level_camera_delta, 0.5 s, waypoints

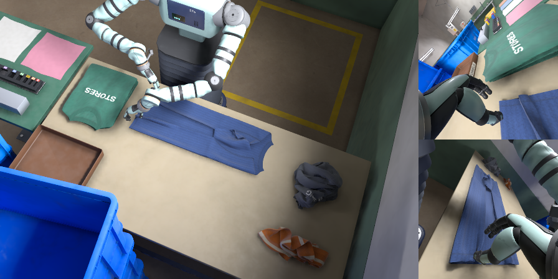R -199 1784 1257, 1 100 0, 61 0 -79, 40, tips 13 13 105, 18 65 105, 4 66 105. L -277 1783 1068, 0 100 0, 99 0 13, 40, tips 13 -13 104, 18 -66 105, 3 -66 105. Base. Camera 2671, 4 88 47, 100 -5 0

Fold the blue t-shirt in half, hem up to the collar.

R503569501500500501499t500500500i500501500m500500500 L502570498500500500501t500501500i500499500m500499499 B500500500
